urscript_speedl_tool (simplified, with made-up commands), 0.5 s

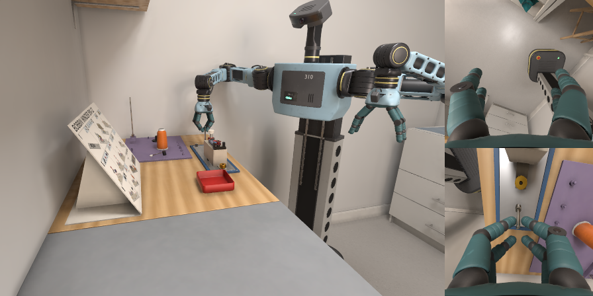R -87 299 1315, 0 100 0, -91 0 -41, 6, tips 19 -11 131, 19 11 131, -19 12 131, -19 -12 131. L 469 187 805, 0 100 0, -71 0 70, 112, tips 19 66 131, 19 -66 131, -19 -66 131, -19 66 131. Base. Camera 406, 1 29 96, 100 -2 0

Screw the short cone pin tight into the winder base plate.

right: speedl(in_tool([0.012, -0.029, 0.000, 0.00, 0.00, 1.72]), a=5)
right: rq_move(244)
right: set_thumb([0.000, -0.006, 0.000])
right: set_index([0.000, 0.000, 0.001])
right: set_middle([0.000, -0.011, 0.000])
right: set_ring([0.000, 0.013, 0.001])
left: speedl(in_tool([0.000, 0.000, 0.000, 0.00, 0.00, 0.00]), a=5)
left: rq_move(0)
left: set_thumb([0.000, 0.000, 0.000])
left: set_index([0.000, 0.000, 0.000])
left: set_middle([0.000, 0.000, 0.000])
left: set_ring([0.000, 0.000, 0.000])
set_base([0.000, 0.000, 0.000])
